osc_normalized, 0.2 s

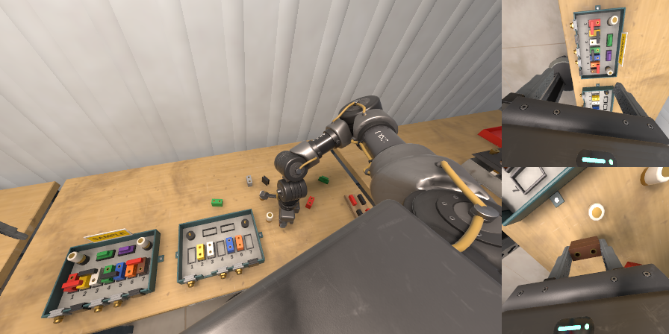R 332 -297 91, 0 0 -100, 84 -54 0, 49. L 430 370 373, 0 0 -100, 84 -54 0, 110. Base. Head -28 49. Camera 119 -38 756, 58 -31 -75, -48 -88 0

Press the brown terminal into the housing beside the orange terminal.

[0.013, 0.299, -0.001, 0.001, -0.002, 0.158, 0.28, 0.000, 0.000, 0.000, 0.000, 0.000, 0.000, -1.00, 0.000, 0.000, 0.000, 0.000, 0.000]
